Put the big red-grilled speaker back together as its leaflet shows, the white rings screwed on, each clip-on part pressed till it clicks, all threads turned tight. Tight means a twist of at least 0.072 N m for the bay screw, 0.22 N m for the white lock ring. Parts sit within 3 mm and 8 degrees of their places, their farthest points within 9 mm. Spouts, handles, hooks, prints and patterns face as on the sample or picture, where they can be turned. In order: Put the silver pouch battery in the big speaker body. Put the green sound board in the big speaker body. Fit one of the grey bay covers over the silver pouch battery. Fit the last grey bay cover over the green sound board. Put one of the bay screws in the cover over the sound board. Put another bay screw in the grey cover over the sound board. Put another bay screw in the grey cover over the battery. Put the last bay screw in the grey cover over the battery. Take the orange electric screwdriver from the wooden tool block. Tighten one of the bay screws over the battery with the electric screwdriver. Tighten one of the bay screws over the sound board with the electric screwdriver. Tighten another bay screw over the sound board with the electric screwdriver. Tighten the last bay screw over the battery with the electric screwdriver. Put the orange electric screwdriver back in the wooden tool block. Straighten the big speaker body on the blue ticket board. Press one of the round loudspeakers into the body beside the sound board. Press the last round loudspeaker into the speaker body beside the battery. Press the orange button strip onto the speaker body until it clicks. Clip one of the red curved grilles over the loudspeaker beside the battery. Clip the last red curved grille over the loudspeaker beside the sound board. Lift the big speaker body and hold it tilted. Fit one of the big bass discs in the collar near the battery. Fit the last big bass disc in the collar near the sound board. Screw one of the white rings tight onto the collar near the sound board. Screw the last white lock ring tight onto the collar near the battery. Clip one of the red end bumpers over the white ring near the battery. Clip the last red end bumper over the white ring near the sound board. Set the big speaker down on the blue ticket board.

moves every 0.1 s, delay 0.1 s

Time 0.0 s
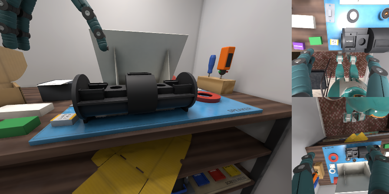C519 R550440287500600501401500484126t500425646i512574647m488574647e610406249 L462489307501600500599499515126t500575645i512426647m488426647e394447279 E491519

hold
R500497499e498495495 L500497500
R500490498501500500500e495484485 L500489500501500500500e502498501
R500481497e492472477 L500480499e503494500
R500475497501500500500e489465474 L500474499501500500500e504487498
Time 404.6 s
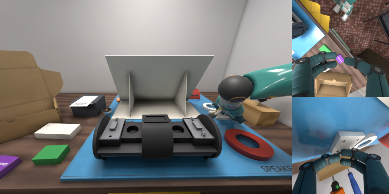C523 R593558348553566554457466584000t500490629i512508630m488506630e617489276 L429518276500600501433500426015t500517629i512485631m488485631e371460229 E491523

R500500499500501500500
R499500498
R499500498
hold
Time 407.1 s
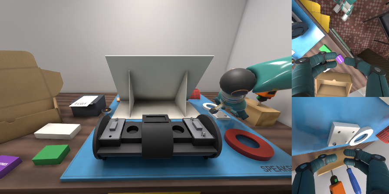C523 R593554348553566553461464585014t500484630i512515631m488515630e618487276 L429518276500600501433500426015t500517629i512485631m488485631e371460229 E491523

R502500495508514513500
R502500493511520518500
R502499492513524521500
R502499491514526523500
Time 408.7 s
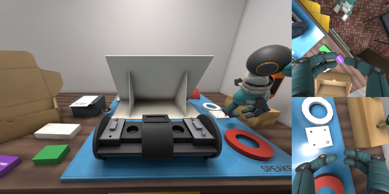C523 R596554336532590531593478470014t500484630i512515631m488515630e627496262 L429518276500600501433500426015t500517629i512485631m488485631e371460229 E491523

R500500500506533515500
R499500501505534514500
R498500503505535514500
R498501503504535514500
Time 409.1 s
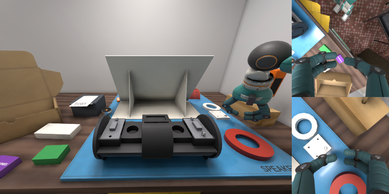C523 R595554336526593525572498431014t500484630i512515631m488515630e626499262 L429518276500600501433500426015t500517629i512485631m488485631e371460229 E491523

R498501504504535513500e490515503
R498500505503535511500e489515504
R497500507502535511500e487513507
R496500508502535511500
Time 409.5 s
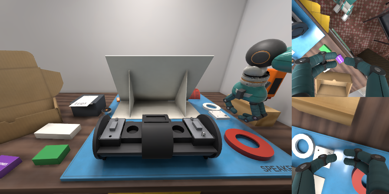C523 R594554338518597517519514403014t500484630i512515631m488515630e620507264 L429518276500600501433500426015t500517629i512485631m488485631e371460229 E491523

R496501509501536510500
R496501509500537509500
R496500509500537508500e488501511
R497501509499536508500e490498511
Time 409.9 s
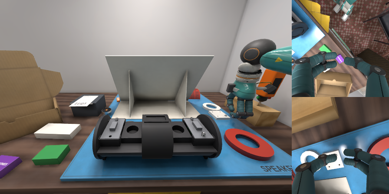C523 R592554342511599509462513408014t500484630i512515631m488515630e614509268 L429518276500600501433500426015t500517629i512485631m488485631e371460229 E491523

R497501510499536507500
R496501509498537507500e488499511
R496500509497535506500e491495511
R497500508497532505500
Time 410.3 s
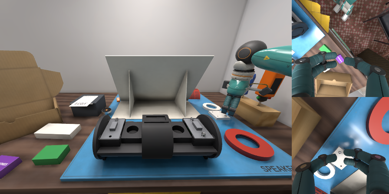C523 R590555346503600503419504442014t500484630i512515631m488515630e610508273 L429518276500600501433500426015t500517629i512485631m488485631e371460229 E491523

R497502505498524503500
R498500504499515502500
R500499502499507501500
hold
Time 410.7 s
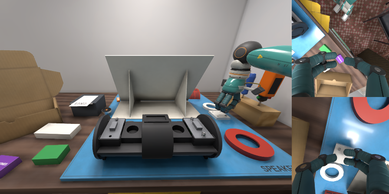C523 R590555347499600500406499465014t500484630i512515631m488515630e607508275 L429517276500600501433500426015t500517629i512485631m488485631e371460229 E491523

hold
hold
R501504500500499499500
R501507500
R501508500
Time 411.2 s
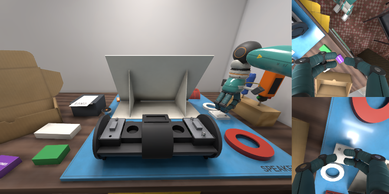C523 R590556347500600500407500464014t500484630i512515631m488515630e607508275 L429518276500600501433500426015t500517629i512485631m488485631e371460229 E491523

R501508500
R501508500
R500507500
R500506500
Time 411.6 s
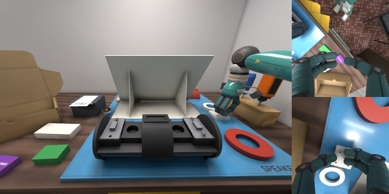C523 R590559347500600500407500464014t500484630i512515631m488515630e606510275 L429518276500600501433500426015t500517629i512485631m488485631e371460229 E491523

R500505500
R500503500
hold
hold
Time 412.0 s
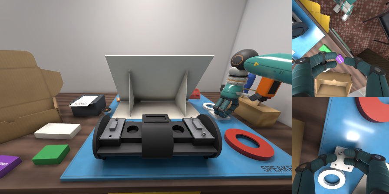C523 R590561347500600500407500464014t500484629i512515631m488515630e606510275 L429518276500600501433500426015t500517629i512485631m488485631e371460229 E491523

hold
R500501500
hold
R500502500
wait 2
Rt500506500i500495500m500495500
R500501500
Ri500495500
R500501500t500503500i500495500m500495500
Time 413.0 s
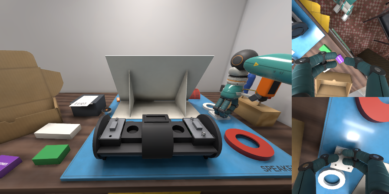C523 R590561347500600500407500464004t500489629i512511630m488510630e606510275 L429518276500600501433500426015t500517629i512485631m488485631e371460229 E491523

Rt500503500i500495500
Rt500501500i500498500m500496500
Rt500499500m500501500
Rt500501498i500498498m500500499
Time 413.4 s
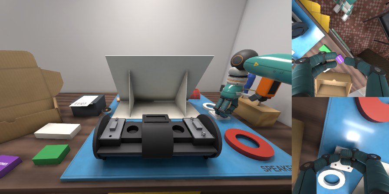C523 R590561347500600500407500464000t500490629i512509631m488507630e606510275 L429518276500600501433500426015t500517629i512485631m488485631e371460229 E491523

Rm500500499
Rt500503499m500498499
Ri500498500
hold
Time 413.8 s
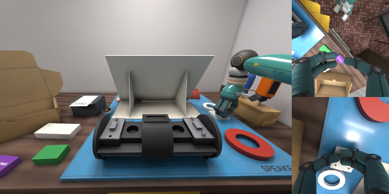C523 R590561347500600500407500464000t500491628i512509630m488506629e606510275 L429517276500600501433500426015t500517629i512485631m488485631e371460229 E491523

hold
R500499500i500497499
R500497500
R500495500
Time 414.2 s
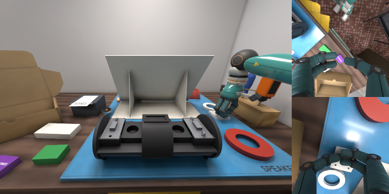C523 R590561347500600499407500464000t500491629i512509631m488505629e606510275 L429518276500600501433500426015t500517629i512485631m488485631e371460229 E491523

R500495500
R500497500
hold
hold
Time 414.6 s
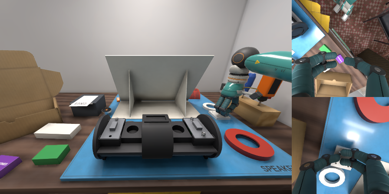C523 R590559347500600500407500464000t500491629i512509631m488505629e606509275 L429517276500600501433500426015t500517629i512485631m488485631e371460229 E491523

hold
R500494500
R500487499501499499500
R499478495501496500500
R497472488500491500500e517484496
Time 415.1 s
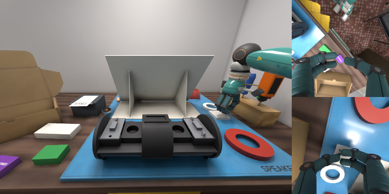C523 R590554346500600501408501461000t500491629i512509631m488505629e608508275 L429517276500600501433500426015t500517629i512485631m488485631e371460229 E491523

R494470475500482500500e530476488
R490471462501472501500e539470480
R488473453500467502500e539466476
R488472450500465502500e533470475
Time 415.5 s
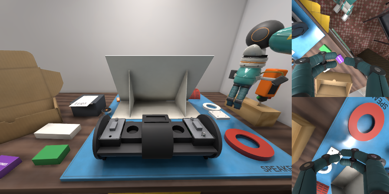C523 R586541332500600502428501430000t500491629i512509631m488505629e623495267 L429518276500600501433500426015t500517629i512485631m488485631e371460229 E491523

R487472451500464501500e528468476
R486473451500464501500e524467478
R482473454501463501500
R476478459501462501500
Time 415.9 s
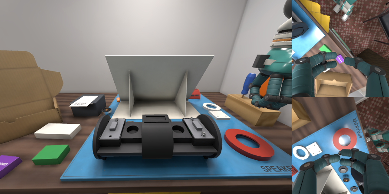C523 R579529311498600503475503403000t500491629i512509631m488505629e633482257 L429518276500600500433500426015t500517629i512485631m488485631e371460229 E491523

R464485471501462501500
R452494484501463501500e482507526
R444500492501464501500e473508536
R443502495502465501500e468503539
